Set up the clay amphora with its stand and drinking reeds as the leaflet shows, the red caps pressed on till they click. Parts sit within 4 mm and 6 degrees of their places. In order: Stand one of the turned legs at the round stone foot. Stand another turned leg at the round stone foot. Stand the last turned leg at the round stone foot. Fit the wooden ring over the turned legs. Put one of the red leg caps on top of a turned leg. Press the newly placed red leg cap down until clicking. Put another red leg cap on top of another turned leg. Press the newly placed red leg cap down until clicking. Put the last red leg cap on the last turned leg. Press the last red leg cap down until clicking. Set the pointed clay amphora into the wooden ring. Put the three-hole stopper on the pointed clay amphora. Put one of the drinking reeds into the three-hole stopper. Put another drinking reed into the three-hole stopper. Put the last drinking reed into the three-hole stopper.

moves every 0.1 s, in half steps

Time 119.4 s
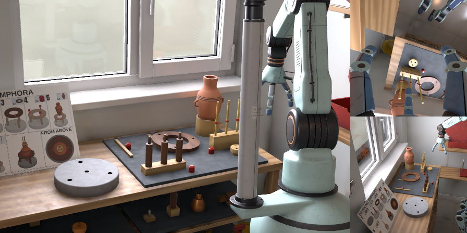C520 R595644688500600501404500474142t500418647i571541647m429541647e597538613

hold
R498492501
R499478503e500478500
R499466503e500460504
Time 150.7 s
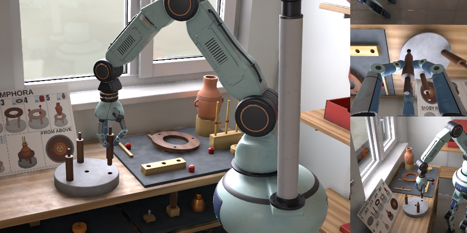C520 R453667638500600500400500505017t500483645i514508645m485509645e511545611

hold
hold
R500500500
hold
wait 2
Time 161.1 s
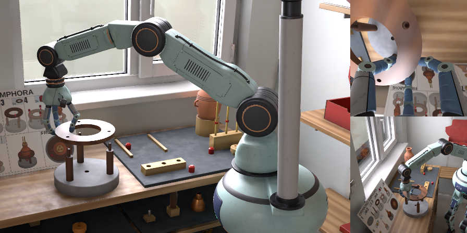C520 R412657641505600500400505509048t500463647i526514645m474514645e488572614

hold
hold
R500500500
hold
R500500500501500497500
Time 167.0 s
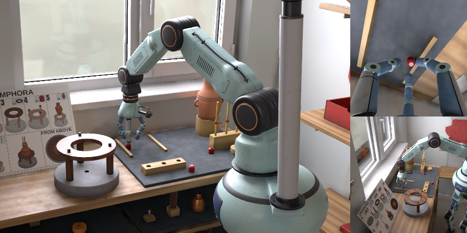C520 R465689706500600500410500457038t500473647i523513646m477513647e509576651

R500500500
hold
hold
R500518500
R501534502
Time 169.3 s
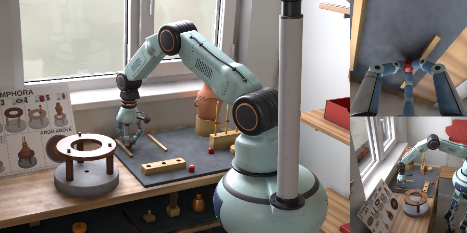C520 R464692705500600500409500458016t500482645i514508644m487507644e507580652

R492422484
R484412470
R473416451
R463430431
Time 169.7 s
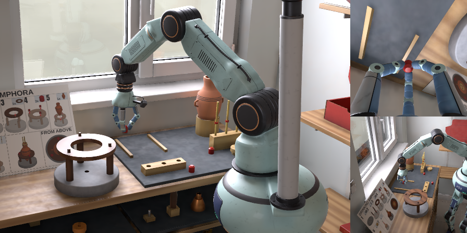C520 R459674697500600500409500458016t500482645i514508644m487507644e509567644

R457446421
R453456411
R451464408
R451468408
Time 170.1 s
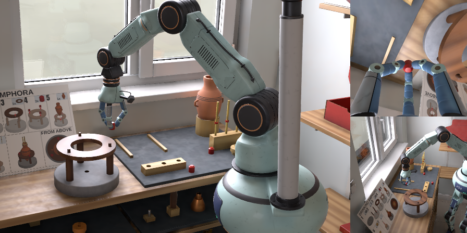C520 R449665677500600500409500458016t500482645i514508644m487507644e507558632

R451468408
R451468408
R451468408
R452468410
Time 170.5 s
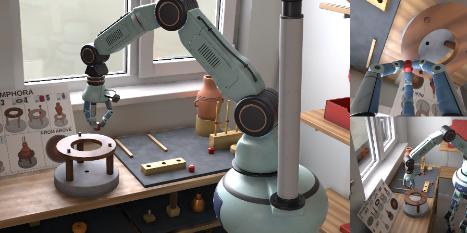C520 R438658656500600500409500458016t500482645i514508644m487507644e505554620

R449466409
R448466407
R450468406
R452472410500500500500
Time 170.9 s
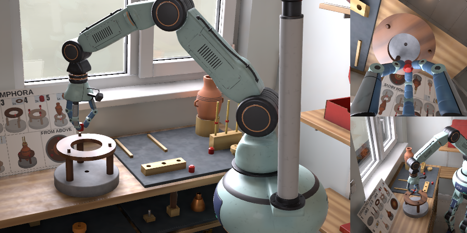C520 R427650636500600500409500458016t500482645i514508644m487507644e502553611

R456490417
R463514431
R480528463
R493530488
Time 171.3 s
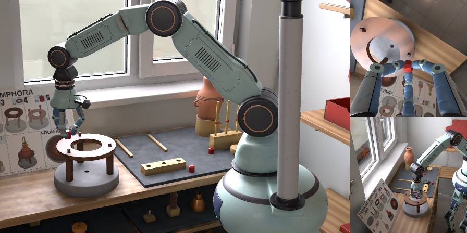C520 R421654623500600500409500458016t500482645i514508644m487507644e498555605

R500522500
R500508500
Ri487492492m511492493
R500500500
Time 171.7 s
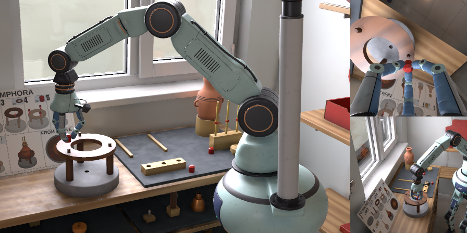C520 R421656623500600500409500458016t500482645i514508644m487507644e497556605

hold
hold
hold
R502510499
R503522498499500498500
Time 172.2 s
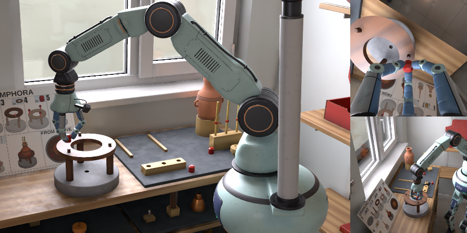C520 R421656623500600500409500458016t500482645i514508644m487507644e497556605

R502524496498500497500
R502522496
R503518498499500498500
R502516499
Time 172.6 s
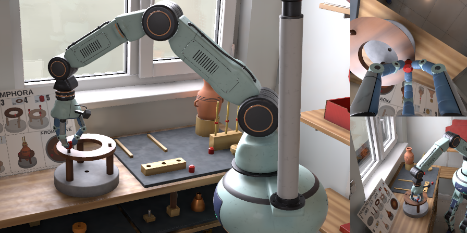C520 R422661623502600499409501458016t500482645i514508644m487507644e495559605

R500516500
R500516500
hold
hold
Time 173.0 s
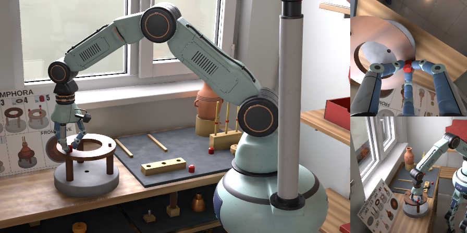C520 R422664623502600499409501458016t500482645i514508644m487507644e494560605

R500500500
hold
Rt500508496i491493495m509494495
Rt500503499i497498499m503498499
Rt500499500i501501500m499501500
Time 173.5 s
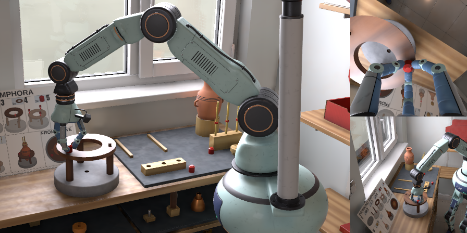C520 R422664623502600499409501458018t500481645i515508644m487507645e494560605

Rt500497500i502502500m497501500
hold
hold
R500498500m498501500
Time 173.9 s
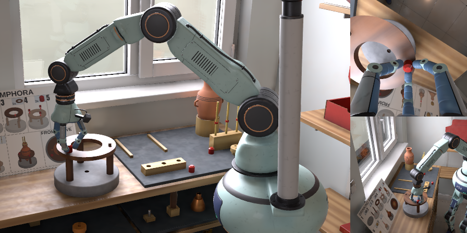C520 R422664623502600499409501458023t500479645i516510644m484508644e494560605

R500486500501500502500t500499501i502501501m497503501
R500472500t500503501i499499502m501501502
R503470501502500503500t500508501i496497502m501500502
R503476501502500503500t500503500i498499501
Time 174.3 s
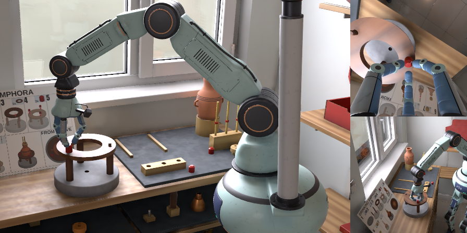C520 R422659623500600500409500458019t500483646i515508646m484510646e496557605

R502488499501500502500t500504500i497498500m504498500
R500496500i498499500m504498500
Rt500506498i493496497m507496497
Rt500503500i497498500m503498500
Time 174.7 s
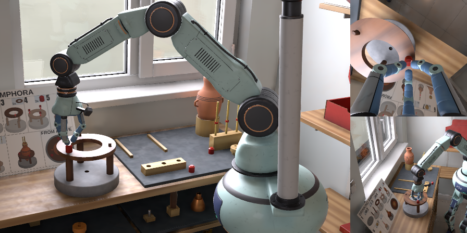C520 R422658623499600500409499458009t500487645i511506645m489507645e497556604

Rt500503501i497498501m503498501
Ri499499502
Rt500504501i497498501m504498501
Rt500505500i495498500m505497500
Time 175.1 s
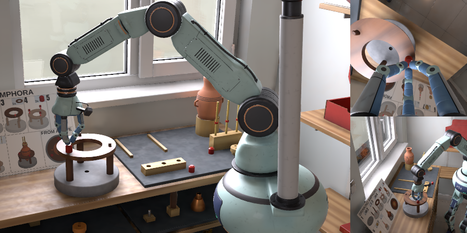C520 R422658623499600500409499458004t500490647i509505647m491505647e497556604

Rt500505500i495497500m505497500
Rt500504498i494497497m506497497
R500508500t500508496i490494494m511494494
R500516500t500505497i494496496m507496496
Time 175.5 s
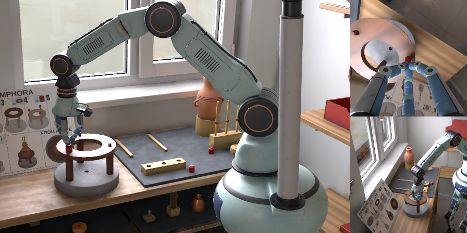C520 R422659623499600500409499458000t500493647i506503647m494504647e497556605

R500518500t500505498i494497497
R500522500m506497497
R500528500
R501530502t500505498i495498498m506497497
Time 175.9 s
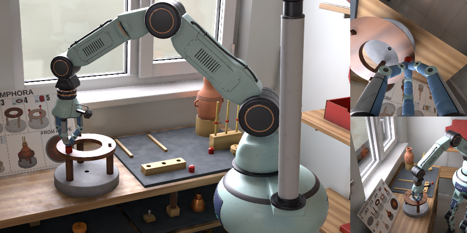C520 R422660623498600500409498458000t500492647i506502646m493503647e497557605

R503532501t500508496i492496496m509496495
hold
Ri492496497
Rt500507497
R501524502m509496496
R503492501t500503498i496499498m505498497
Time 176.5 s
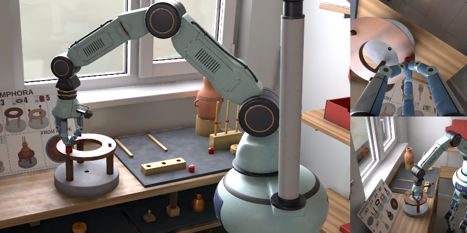C520 R422660623498600500409499458000t500493647i506503646m493503647e497557605

R510458505501498497500t500498499i501501500m500501499
R543452516500490500500t500484500i515509500m486508500
R579474527500482500500t500483500m485509500
R596500535500480500500
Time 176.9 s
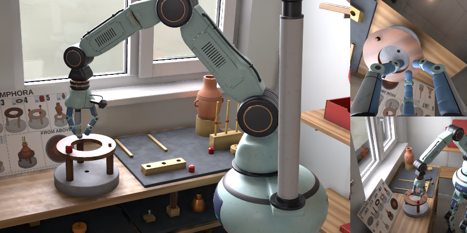C520 R434653627499600500414499449026t500478647i518510646m482510646e505549605

R597516537499478498500
R596522535501478497500
R598522534501478497500m499500500
R602522537501478497500
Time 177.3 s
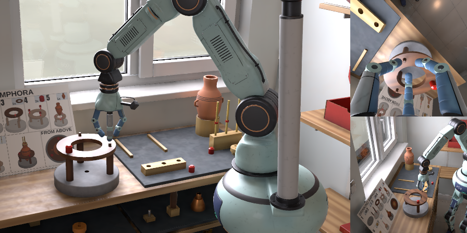C520 R456658635499600500424500435033t500475647i521512646m478513647e516541607

R600522538501478497500
R599522536500478500500
R601522535500478500500
R601522535501478497500
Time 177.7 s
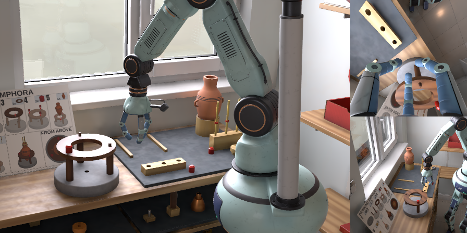C520 R478663644499600500436499423034t500475647i521512646m478512647e525536610

R599524536501478497500
R599524536501478497500
R599522536501478497500
R599522536502478499500
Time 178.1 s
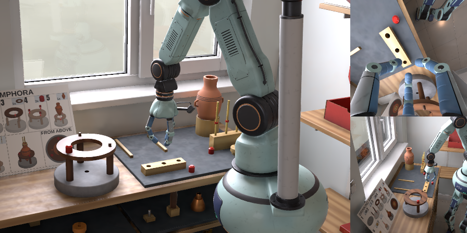C520 R500668652500600500450500414034t500475647i521512646m478512647e531534614

R599524536502480499500
R596532535501480497500
R590544532501480497500
R567564525502484499500
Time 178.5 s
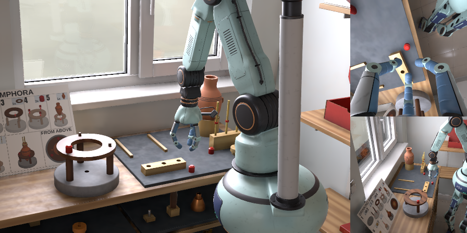C520 R521677659500600501463500407034t500475647i521512646m478512647e536535623

R540574516502490499500
R519564507
R505544501
R500522500
